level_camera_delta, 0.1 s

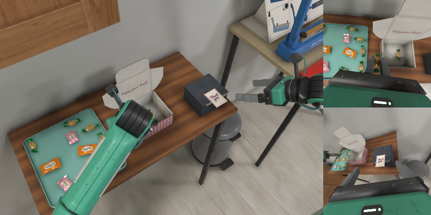R 276 671 555, -72 53 45, 65 28 71, 110. L -117 717 464, -26 83 50, 90 1 44, 17. Base. Camera 1651, 0 81 59, 100 0 0

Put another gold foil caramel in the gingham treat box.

R500500500500500500500 L526509539496503497496 B500500500
